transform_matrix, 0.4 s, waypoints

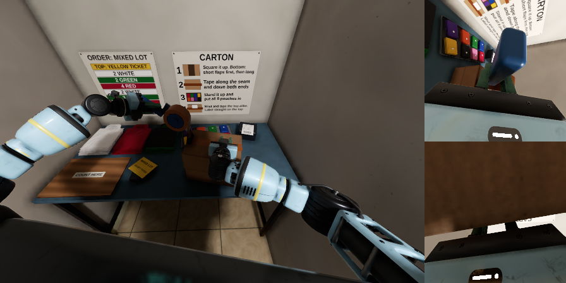R 600 23 221, 97 -6 -23, 6 100 0, 30. L 612 335 351, 74 -55 -38, -3 -60 80, 22. Base. Head 9 41. Camera 94 12 650, 74 11 -66, 15 -99 0
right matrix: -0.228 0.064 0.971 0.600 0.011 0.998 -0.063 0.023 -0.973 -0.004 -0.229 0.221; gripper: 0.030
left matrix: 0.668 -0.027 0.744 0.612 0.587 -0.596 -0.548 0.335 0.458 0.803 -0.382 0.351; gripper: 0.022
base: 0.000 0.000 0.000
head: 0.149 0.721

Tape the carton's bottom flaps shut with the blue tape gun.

right matrix: -0.199 0.058 0.978 0.606 0.007 0.998 -0.057 0.024 -0.980 -0.004 -0.199 0.196
left matrix: 0.668 -0.019 0.744 0.613 0.614 -0.551 -0.565 0.374 0.421 0.834 -0.357 0.324; gripper: 0.000
head: 0.152 0.723
